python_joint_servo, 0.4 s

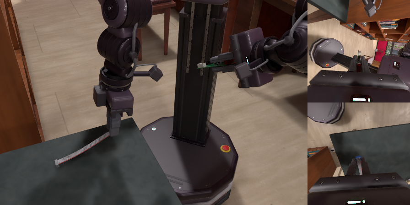R joints 100 5 -118 71 -70 10 -156, 568 -41 69, 11 -9 -99, 73 68 1, 16. L joints -53 126 34 104 -28 67 -55, 408 156 198, -41 -73 -54, -33 -43 84, 11. Torso joints 722. Camera 1039 244 584, -73 -28 -63, -37 93 1
right.servo_j([1.753, 0.083, -2.064, 1.237, -1.215, 0.183, -2.730])
right.gripper.move(0.016)
left.servo_j([-0.923, 2.208, 0.594, 1.822, -0.480, 1.169, -0.960])
left.gripper.move(0.011)
torso.move(0.722)

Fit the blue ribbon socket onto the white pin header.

right.servo_j([1.930, 0.184, -1.997, 1.599, -1.192, 0.113, -2.529])
right.gripper.move(0.000)
left.servo_j([-0.921, 2.207, 0.595, 1.822, -0.482, 1.169, -0.959])
left.gripper.move(0.000)
